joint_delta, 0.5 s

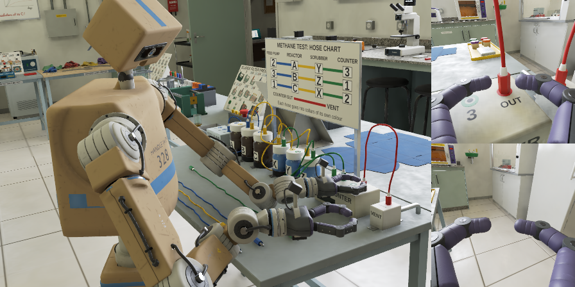R joints 32 38 -75 120 73 -36 100, 516 -241 185, 100 0 0, 0 -100 0, 26, tips 0 -22 130, 0 21 130. L joints 44 7 -75 56 54 -27 132, 659 171 97, 99 10 0, 10 -99 -1, 26, tips 0 22 130, 0 -21 131. Torso joints 443. Base. Camera 253 -1147 629, -2 96 -28, 100 0 -7

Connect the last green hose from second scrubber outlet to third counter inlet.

R514562488536437478535499t500500499i500500500 L471605434717572447403499t500501500i500500500
